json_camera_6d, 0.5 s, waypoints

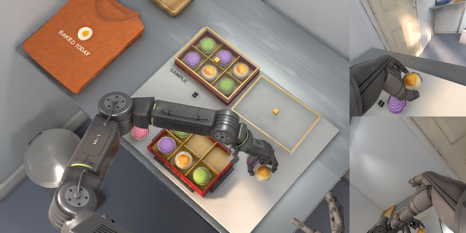R 312 210 1198, -55 -74 39, 83 -54 13, 81, tips 13 -10 103, 18 89 104, 3 90 105, -11 90 102, -24 88 86. L 248 154 1497, 11 76 64, -99 14 1, 30, tips 13 -10 105, 12 -69 106, 5 -37 56, -8 -34 50, -18 -33 46. Camera 2333, -5 -40 -92
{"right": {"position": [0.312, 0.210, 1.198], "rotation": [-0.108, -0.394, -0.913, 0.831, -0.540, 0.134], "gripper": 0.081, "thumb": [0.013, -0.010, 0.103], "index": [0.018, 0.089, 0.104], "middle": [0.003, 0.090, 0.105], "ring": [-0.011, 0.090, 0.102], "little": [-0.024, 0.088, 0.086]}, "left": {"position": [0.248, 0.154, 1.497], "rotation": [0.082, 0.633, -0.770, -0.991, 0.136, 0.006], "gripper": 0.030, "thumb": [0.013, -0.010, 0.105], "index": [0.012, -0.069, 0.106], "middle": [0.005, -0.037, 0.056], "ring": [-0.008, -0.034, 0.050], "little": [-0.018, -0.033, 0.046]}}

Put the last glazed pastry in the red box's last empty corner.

{"right": {"position": [0.311, 0.209, 1.198], "rotation": [-0.109, -0.394, -0.913, 0.831, -0.540, 0.134], "gripper": 0.081, "thumb": [0.013, -0.010, 0.103], "index": [0.018, 0.089, 0.104], "middle": [0.003, 0.090, 0.105], "ring": [-0.011, 0.090, 0.102], "little": [-0.024, 0.088, 0.086]}, "left": {"position": [0.142, 0.110, 1.522], "rotation": [0.017, 0.634, -0.773, -0.997, 0.065, 0.031], "gripper": 0.015, "thumb": [0.013, -0.015, 0.105], "index": [0.013, -0.063, 0.105], "middle": [0.005, -0.037, 0.057], "ring": [-0.008, -0.034, 0.050], "little": [-0.018, -0.033, 0.046]}}
